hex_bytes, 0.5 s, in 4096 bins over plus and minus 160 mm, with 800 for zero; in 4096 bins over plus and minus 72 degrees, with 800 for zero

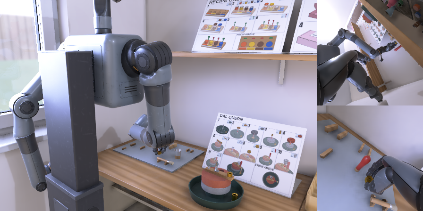R 0 569 1325, 2 100 1, 75 -3 66, 19, tips 16 28 123, 25 63 125, 6 64 124, -13 42 58. L -373 500 1178, 33 -32 89, -89 22 41, 96, tips 17 13 122, 29 -106 123, 6 -107 125, -18 -107 121. Base. Camera 614, 0 23 97, 100 0 0

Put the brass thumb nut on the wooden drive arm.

41978A5DB8E0879782F5F800800800800800800800800800800800800800800800800800800000800800800800800800800800800800800800800800800
